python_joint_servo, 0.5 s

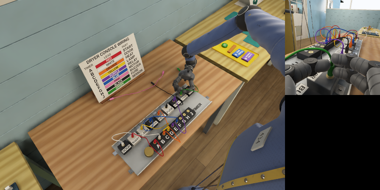R joints 56 66 -109 68 -60 86 66, 474 -524 65, -14 98 -13, 99 14 3, 2, tips 0 -16 159, 15 6 159, -15 11 161. Torso joints 894. Base. Camera 307 243 1031, 31 -52 -80, -87 -49 -2
arm.servo_j([0.974, 1.160, -1.903, 1.191, -1.053, 1.499, 1.145])
arm.gripper.move(0.002)
arm.move_thumb(0.000, -0.016, 0.159)
arm.move_index(0.015, 0.006, 0.159)
arm.move_middle(-0.015, 0.011, 0.161)
torso.move(0.894)
base.move(0.000, 0.000, 0.000)

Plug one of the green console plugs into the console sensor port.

arm.servo_j([0.967, 1.138, -1.920, 1.163, -1.039, 1.514, 1.138])
arm.gripper.move(0.000)
arm.move_thumb(0.000, -0.002, 0.151)
arm.move_index(0.015, -0.002, 0.154)
arm.move_middle(-0.015, -0.002, 0.154)
